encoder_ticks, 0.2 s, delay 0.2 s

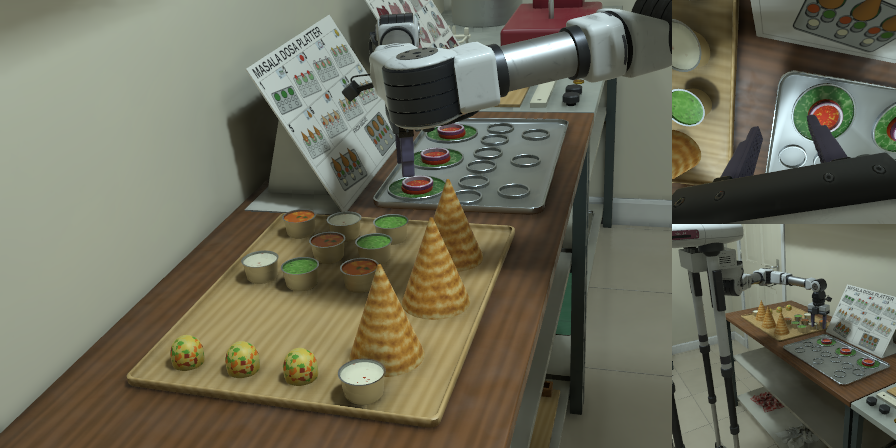R joints -38 86 93 113 96 89 -98, 671 -146 82, 1 0 -100, 38 -92 1, 57. Torso joints 646. Base. Camera 267 1252 631, 33 -85 -41, -94 -32 -10
1615,3022,3108,3337,3137,3056,934,57,646,0,0,2048

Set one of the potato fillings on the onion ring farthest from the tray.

1439,3025,3115,3388,3138,3052,1059,54,646,0,0,2048
